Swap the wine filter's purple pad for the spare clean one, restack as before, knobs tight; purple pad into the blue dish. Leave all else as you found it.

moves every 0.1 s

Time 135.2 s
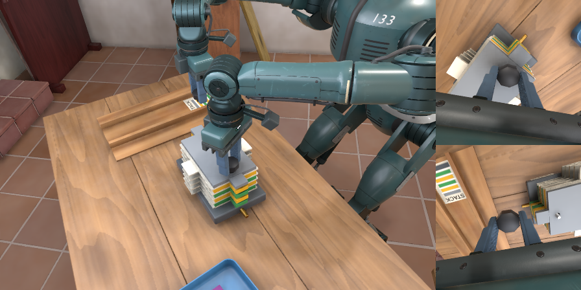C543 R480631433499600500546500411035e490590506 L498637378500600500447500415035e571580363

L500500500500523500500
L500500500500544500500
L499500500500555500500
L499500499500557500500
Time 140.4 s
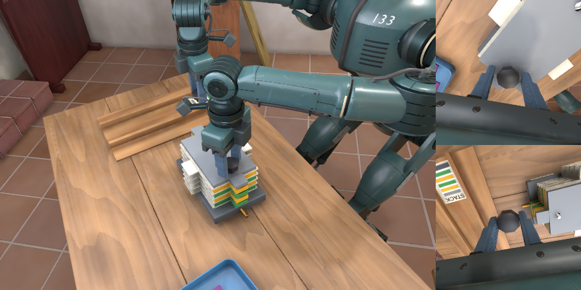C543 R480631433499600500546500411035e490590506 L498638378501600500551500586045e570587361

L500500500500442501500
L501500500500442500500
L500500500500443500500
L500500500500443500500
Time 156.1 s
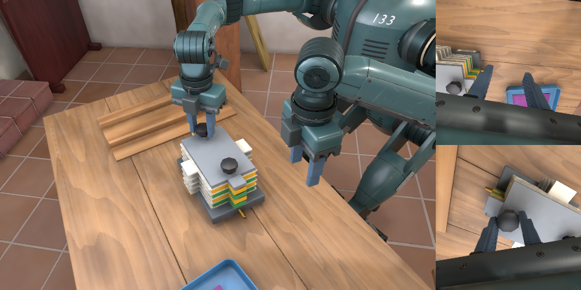C543 R483638407500600500591500459035e498593480 L532622359500600500533500406051e602587343

R499500501500543500500
R499501500500555501500
R499501500499558501500
R500501500499558501500
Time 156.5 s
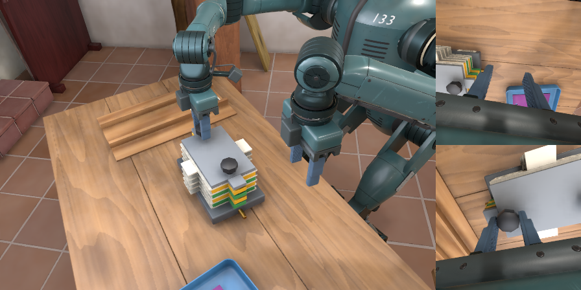C543 R483638407500600500534500406035e498593480 L532622359500600500533500406051e602587343

R500501500499558501500
R500501499499558501500
R500501499499558502500
R500501499499557502500
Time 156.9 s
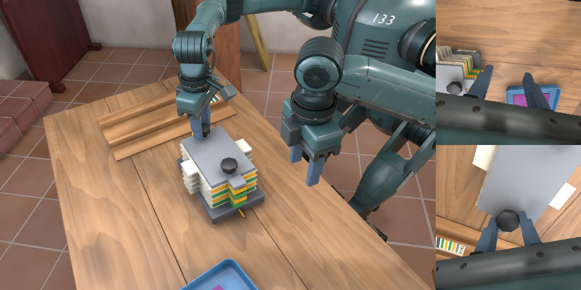C543 R483638407501600501462501407035e498592480 L532622359500600500533500406051e602587343

R500501498499557502500e501493501
R500501498499558502500
R499500497499558502500
R499500497499558503500
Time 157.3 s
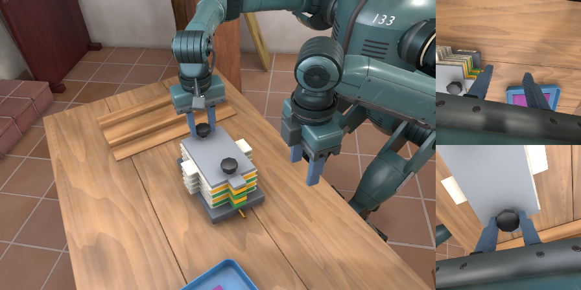C543 R483638408502600500403502476035e498591481 L532622359500600500533500406051e602587343

R499500497499558503500
R498500497500557503500
R498500497500557503500
R497501497500558503500
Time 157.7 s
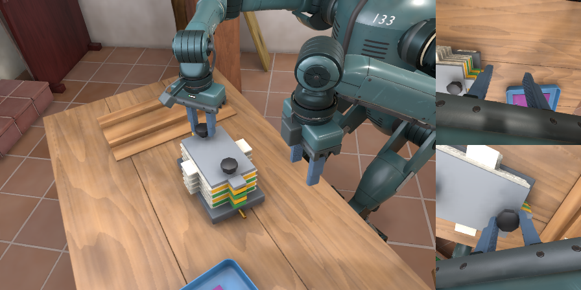C543 R484638408502600500416502555035e498590481 L532622359500600500533500406051e602587343

R497501497500558503500
R497501497501558503500
R496501498501558503500
R496501498501558503500
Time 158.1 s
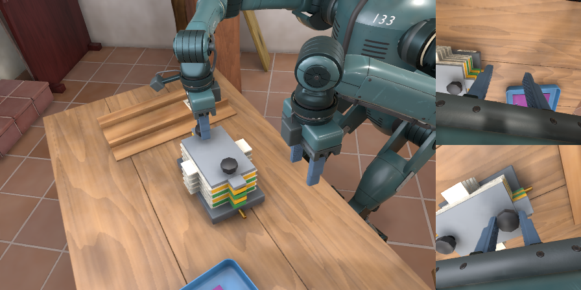C543 R484638407502600499484502599035e498589481 L532622359500600500533500406051e602587343

R496501499501558502500
R496500499501558502500
R496500499502558502500
R496500500502558502500
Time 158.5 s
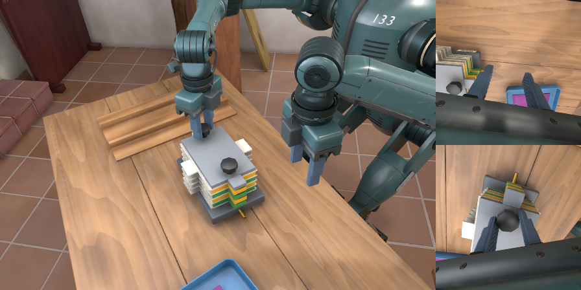C543 R484638407501600498562501578035e498588481 L532622359500600500533500406051e602587343

R496500500501558501500
R497500500501558501500
R497500501501553501500
R497500501501534501500
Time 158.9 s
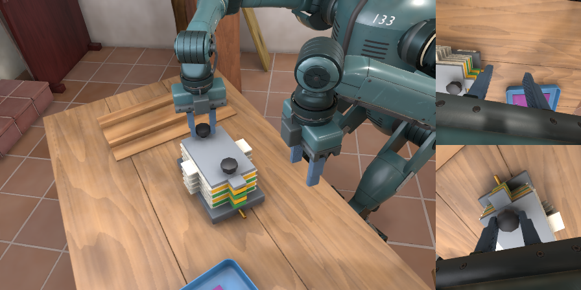C543 R483638407500600499599500513035e499586481 L532622359500600500533500406051e602587343

hold
R498500501501503500500
hold
hold
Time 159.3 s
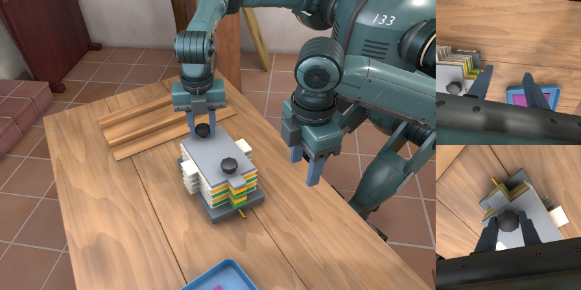C543 R483638407500600499600500507035e499586481 L532622359500600500533500406051e602587343

R498500501501499500510
hold
hold
hold
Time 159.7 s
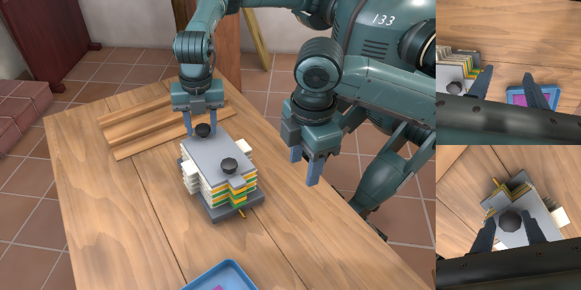C543 R483639407500600500600500507045e499586481 L532622359500600500533500406051e602587343

R501500500501496500500
R500500500501477500500
R500500500500457500500
R500500500500446500500
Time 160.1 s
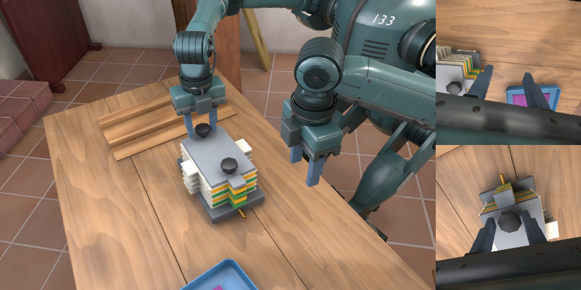C543 R483638407500600500589500546045e499587480 L532622359500600500533500406051e602587343

R500500500501443500500
R500501500501442500500
R500501500501442500500
R500500500501442500500
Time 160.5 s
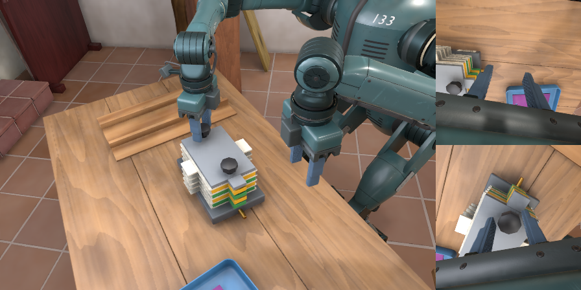C543 R483639407499600500535500594045e499588481 L532622359500600500533500406051e602587343

R500499500501442500500
R500500500501443499500
R500500500501442499500
R500501500501442500500
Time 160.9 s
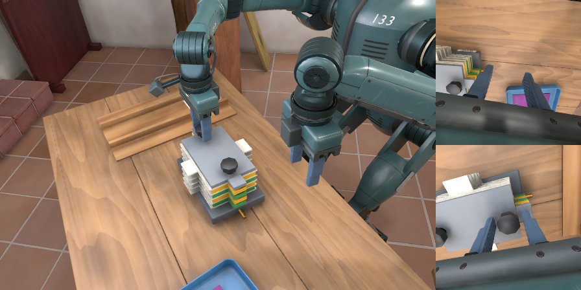C543 R483639407500600500445500584045e498589480 L532622359500600500533500406051e602587343

R500500500500442500500
R500500500500443499500
R500500500501443499500
R500500500501442500500
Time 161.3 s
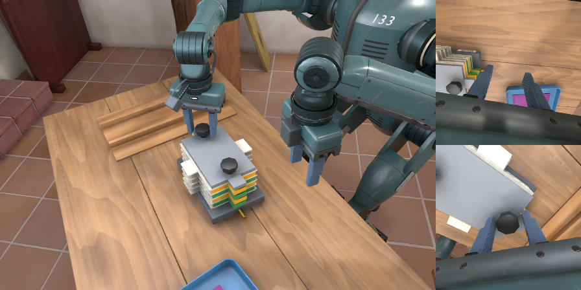C543 R483639407500600500401500516045e498591480 L532622359500600500533500406051e602587343

R500500500501442500500
R500500500501443500500
R500500500501443499500
R500500500500442499500
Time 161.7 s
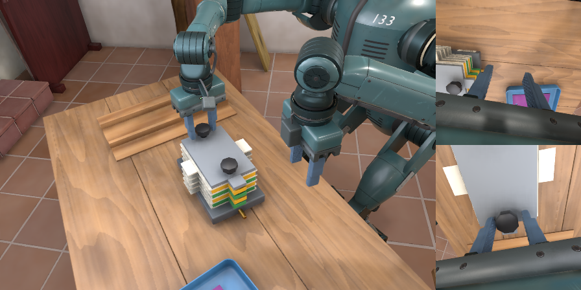C543 R483639407500600500422500438045e498591480 L532622359500600500533500406051e602587343

R500500500500442500500
R500500500501442500500
R500500500501442500500
R500500500501443499500
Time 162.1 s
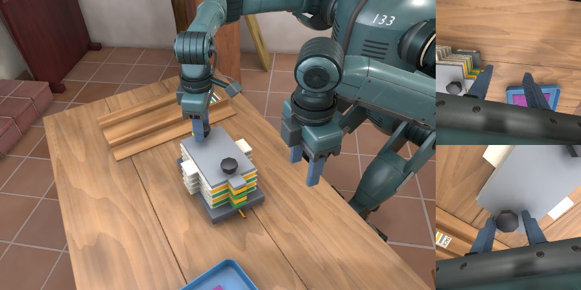C543 R483639407499600500494500400045e498592480 L532622359500600500533500406051e602587343

R500500500501443499500
R500500500501442500500
R500500500501442500500
R500500500501443500500
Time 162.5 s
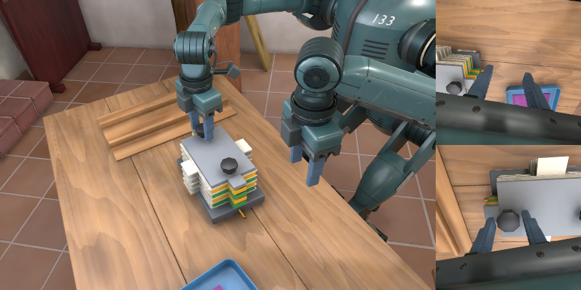C543 R483639407499600500569501428045e498593480 L532622359500600500533500406051e602587343

R500500500501447499500
R500500500500466499500
R500500500500487500500
hold
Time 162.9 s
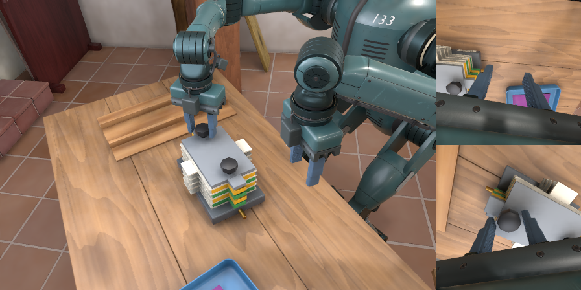C543 R483639407500600500592500461045e498593480 L532622359500600500533500406051e602587343

R500500500500500500460
R500500500500500500460
R500500500500500500460
R499500500500500500464
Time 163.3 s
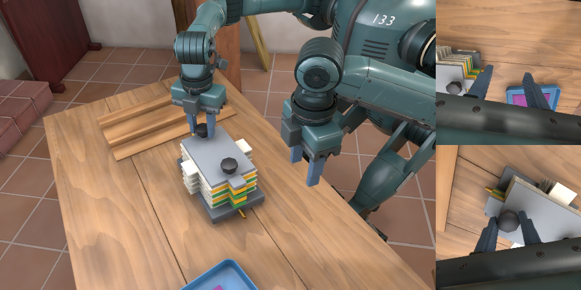C543 R483639407500600500592500462035e498593480 L532622359500600500533500406051e602587343

R499500500500504500500
R499500500500523500500
R499500500500544501500
R499500500499555501500
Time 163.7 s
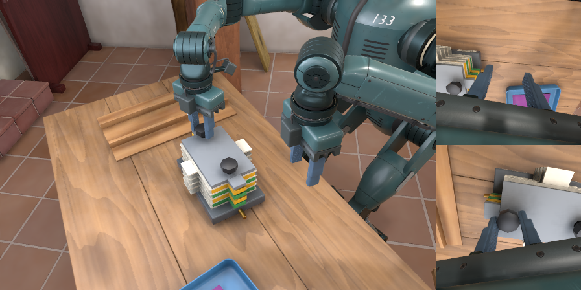C543 R483639407500600500569500428035e498593480 L532622359500600500533500406051e602587343

R499500500499558501500
R499500500499558501500
R500500499499558501500
R500500499499557502500
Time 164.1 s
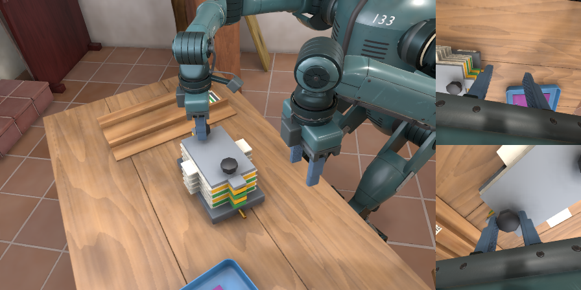C543 R483639407501600501493501400035e498593480 L532622359500600500533500406051e602587343

R500500499499557502500
R500500499499558502500e500494502
R499500498499558502500
R499500498499557503500
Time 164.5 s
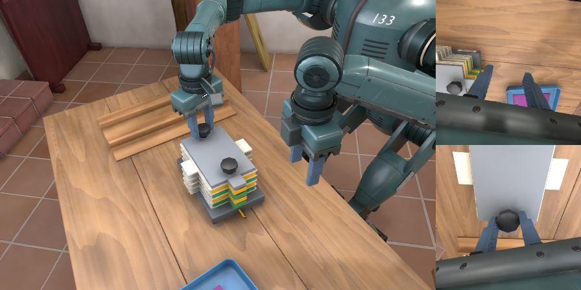C543 R483639408502600501421502438035e498591480 L532622359500600500533500406051e602587343

R499500498499558503500
R499500498499558503500
R498500497499558503500
R498500497500558503500
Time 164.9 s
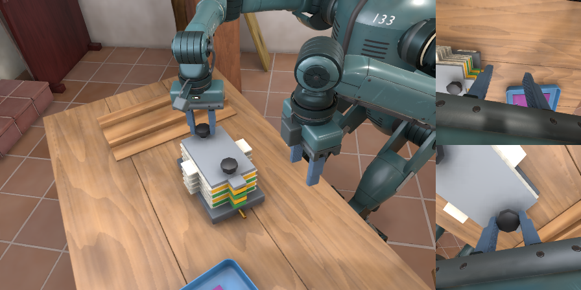C543 R483639408502600500401502517035e498591481 L532622359500600500533500406051e602587343

R498500497500557503500
R497500497500557503500
R497500498501558503500
R497500498501558503500
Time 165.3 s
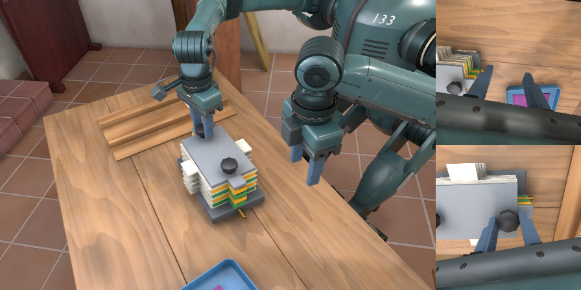C543 R484639407502600499446502584035e498590481 L532622359500600500533500406051e602587343

R497500498501558503500
R497500498502558503500
R496500499502558503500
R496500499502558502500
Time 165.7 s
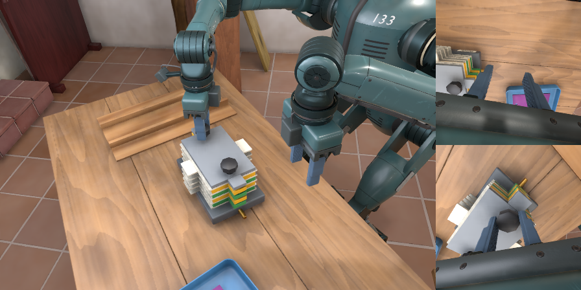C543 R484639407501600498525501597035e498589481 L532622359500600500533500406051e602587343

R497500499502558502500
R497500500502558501500
R497500500501558501500
R497500500501558501500
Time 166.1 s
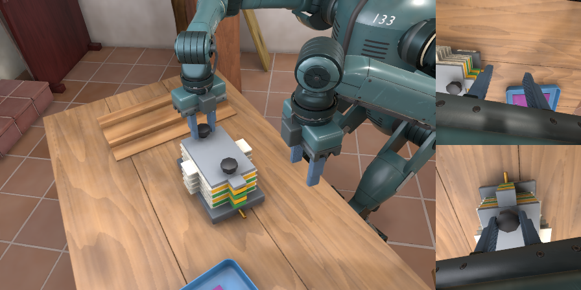C543 R483639407500600499583501555035e498588481 L532622359500600500533500406051e602587343

R497500500501553500500
R498500500501534500500
R498500500501514500500
hold
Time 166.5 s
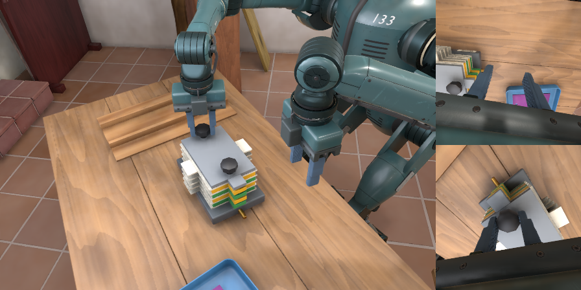C543 R483639407500600499600500507035e499587481 L532622359500600500533500406051e602587343

hold
R498500501501499500510
hold
hold
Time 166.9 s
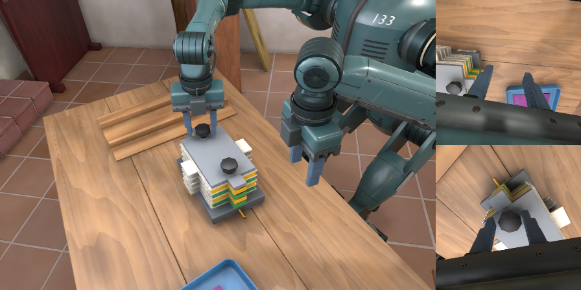C543 R482639407500600500600500507045e499587481 L532622359500600500533500406051e602587343

hold
R501501500500496500500
R500501500500477500500
R500500500501457500500
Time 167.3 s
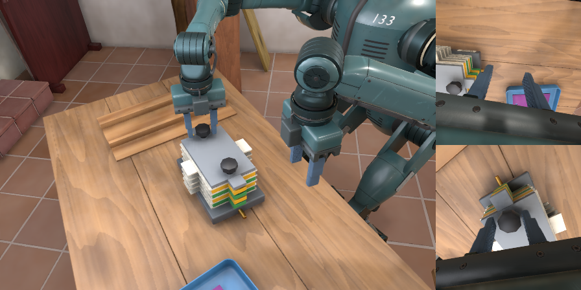C543 R483639407499600500598501520045e499587481 L532622359500600500533500406051e602587343

R500500500501446500500
R501500499501443499500
R500500500501442499500
R500500500501442500500
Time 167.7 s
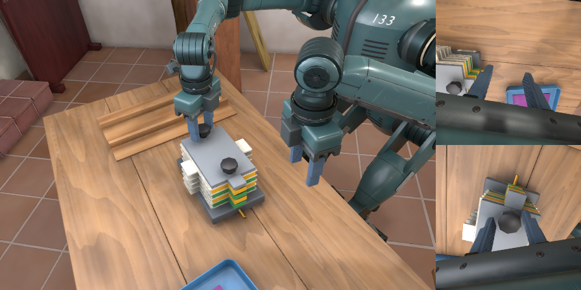C543 R483639407500600500545500589045e499589480 L532622359500600500533500406051e602587343

R500500500500442500500
R500500500500442500500
R500500500501442500500
R500500500501442500500
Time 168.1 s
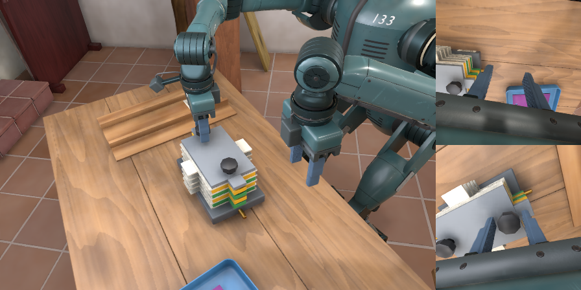C543 R483639407499600500474500596045e498590480 L532622359500600500533500406051e602587343

R500500500501442499500
R499500500501443499500
R500500500501443500500
R501500500500442500500
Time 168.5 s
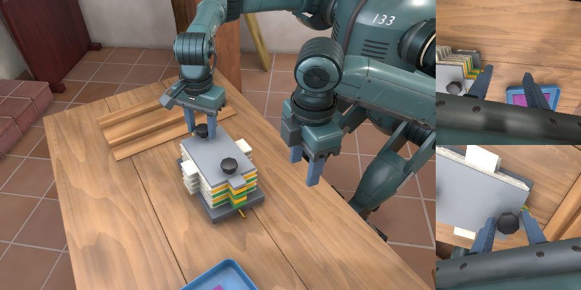C543 R483639407499600500407499536045e498591480 L532622359500600500533500406051e602587343

R500500500500442500500
R499500500501442500500
R500500500501442500500
R500500500501442499500
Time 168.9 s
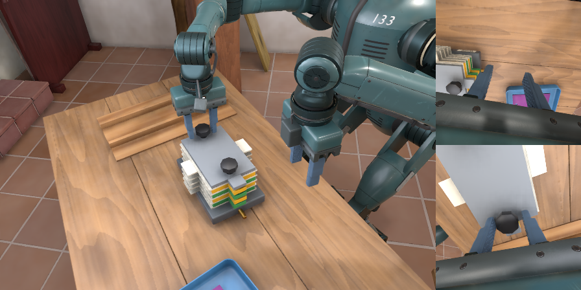C543 R483639407499600500411499455045e498592480 L532622359500600500533500406051e602587343

R500500500501443499500
R500500500501442500500
R501500500501442500500
R500500500501442500500
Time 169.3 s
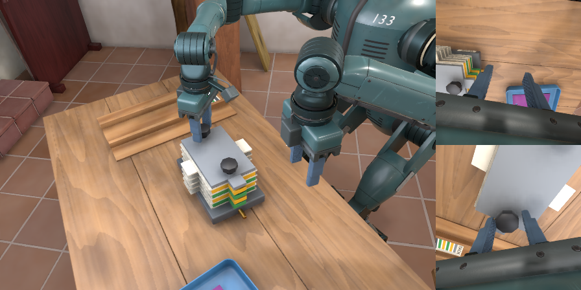C543 R483639407499600500473500404045e498592480 L532622359500600500533500406051e602587343

R500500500501443499500
R500500500501443499500
R500500500501442500500
R500500500500442500500
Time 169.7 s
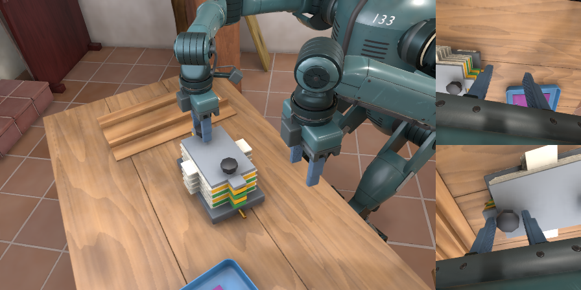C543 R483639407499600500553501415045e498593480 L532622359500600500533500406051e602587343

R500500500501443499500
R500500500501447499500
R500500500501466500500
R500500500500487500500
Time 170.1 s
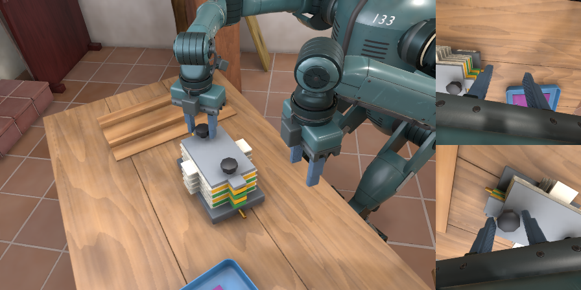C543 R483639407500600500592500461045e498593480 L532622359500600500533500406051e602587343

hold
R500500500500500500460
R500500500500500500460
R500500500500500500460
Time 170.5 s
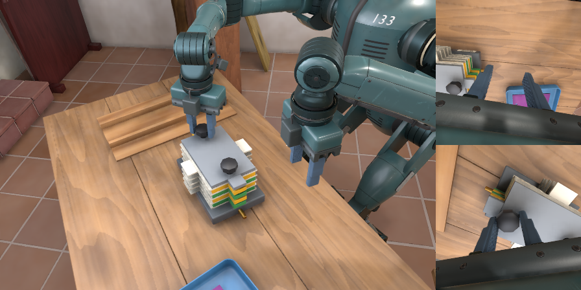C543 R483639407500600500592500462036e498593480 L532622359500600500533500406051e602587343

hold
R499500500500504500500
R499500500500523501500
R499500500499544501500
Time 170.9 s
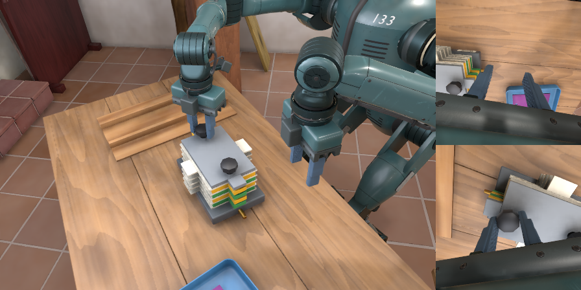C543 R483639407500600500582500443035e498593480 L532622359500600500533500406051e602587343

R499500500499555501500
R500500500499557501500
R500500500499557501500
R500500500499557502500
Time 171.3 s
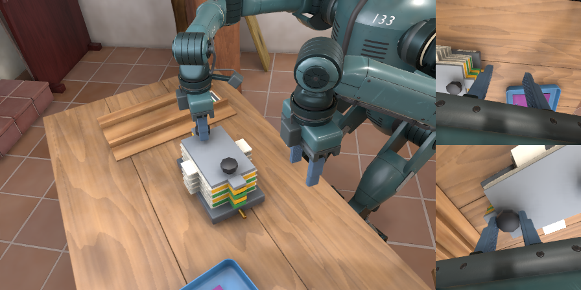C543 R483639407501600501514500401035e498593480 L532622359500600500533500406051e602587343

R500500499499557502500e500495502
R500500499499558502500
R500500499499558502500
R500500498499558502500
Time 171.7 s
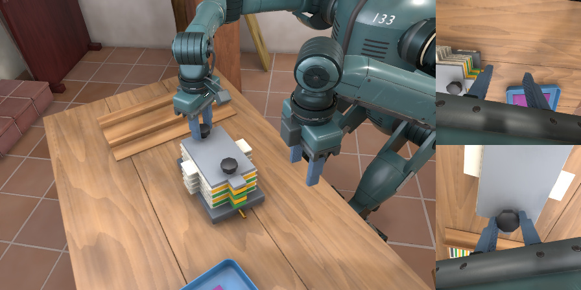C543 R483639408501600501436501423035e498592480 L532622359500600500533500406051e602587343

R500500498499558502500
R499500498499558503500
R499500498499557503500
R499500497500558503500
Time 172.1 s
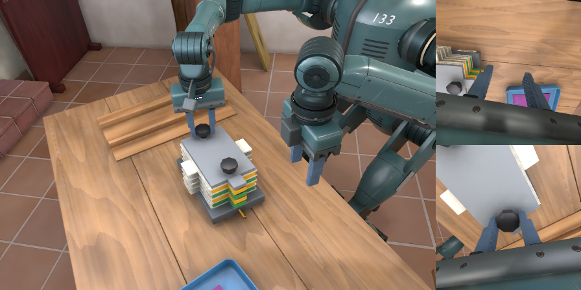C543 R483639408502600500400502495035e498592481 L532622359500600500533500406051e602587343

R498500497500558503500
R498500497500558503500
R498500497500557503500
R497500498500557503500
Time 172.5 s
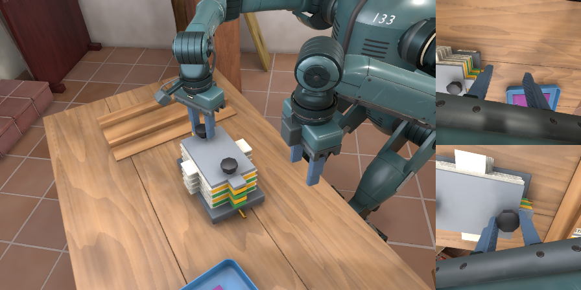C543 R483639408502600499422502563035e498591481 L532622359500600500533500406051e602587343

R497500498501558503500
R497500498501559503500
R497500498501558503500
R496500499501558502500e503492497
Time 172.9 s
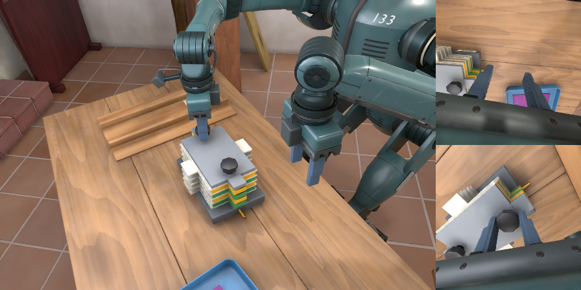C543 R484639407502600499495501600035e498590481 L532622359500600500533500406051e602587343

R496500499501558502500
R496500499502558502500
R497500500502558502500
R497500500501558501500
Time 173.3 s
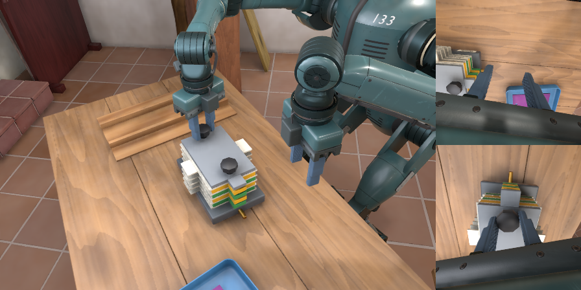C543 R483639407501600499570501571035e498588481 L532622359500600500533500406051e602587343

R497500500501558501500
R497500500501553501500
R498500501501534501500
R498500501
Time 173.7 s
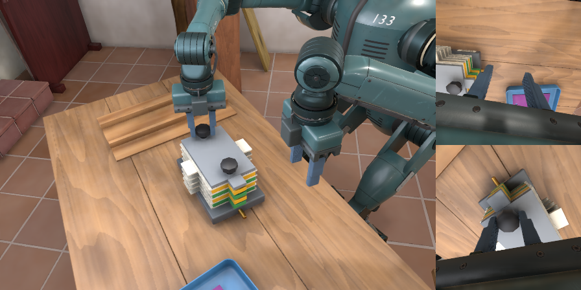C543 R483639407500600499600500510035e499587481 L532622359500600500533500406051e602587343

hold
R498500501501500500500
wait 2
R498500501501500500510
hold
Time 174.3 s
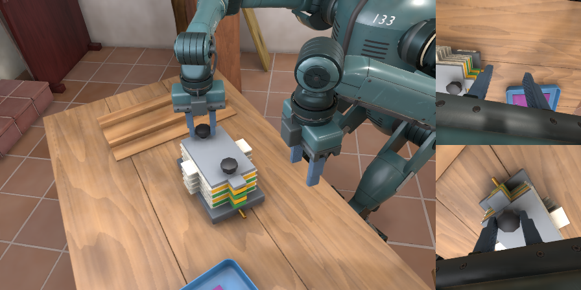C543 R483639407500600499600500507042e499587481 L532622359500600500533500406051e602587343

hold
hold
R501500500500496500500
R500500500501477500500
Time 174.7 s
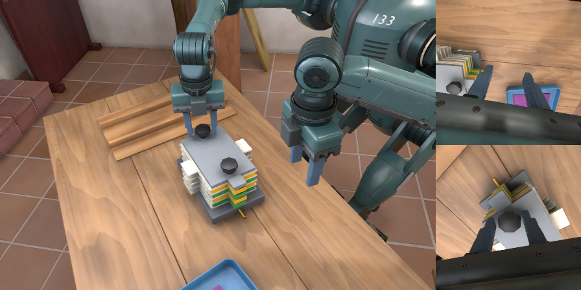C543 R483639407500600500599500513045e499587481 L532622359500600500533500406051e602587343

R500500500501456500500
R500500500501445500500
R500500500501443500500
R500500500501443500500
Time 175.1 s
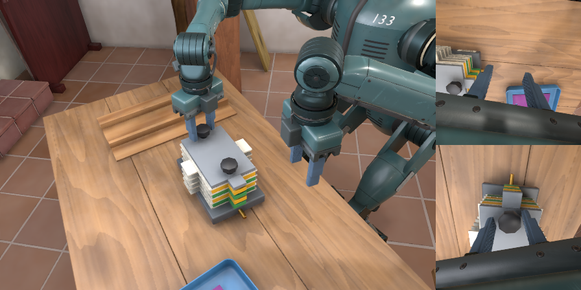C543 R483639407500600500562500579045e499588480 L532622359500600500533500406051e602587343

R500500500500443499500
R500500500500442499500
R500500500501442500500
R500500500501442500500
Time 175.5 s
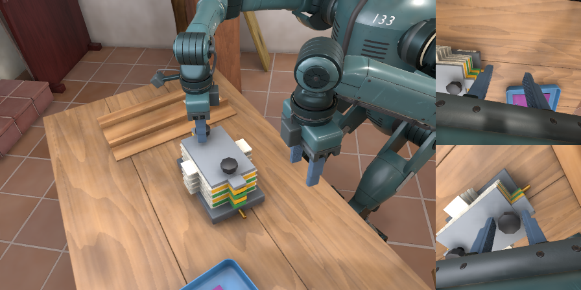C543 R483639407500600500484500599045e498589480 L532622359500600500533500406051e602587343

R500501500501442500500
R500501500501442500500
R500500500500443500500
R500499500500443499500
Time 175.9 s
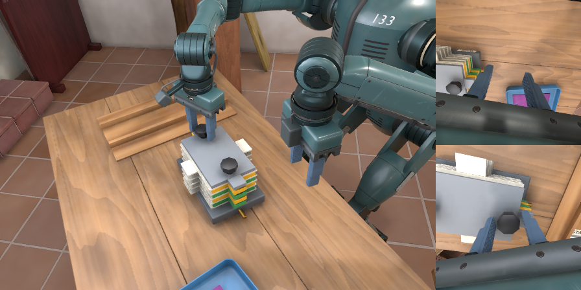C543 R483639407499600500416500554045e498590480 L532622359500600500533500406051e602587343

R500500500501442499500
R500500500501442500500
R500500500501443500500
R500500500501443500500
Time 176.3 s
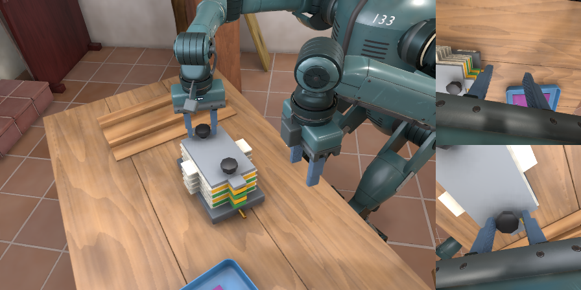C543 R483639407499600500401500485045e498591480 L532622359500600500533500406051e602587343

R500500500501442500500
R500500500501442499500
R500500500501442499500
R500500499500442499500
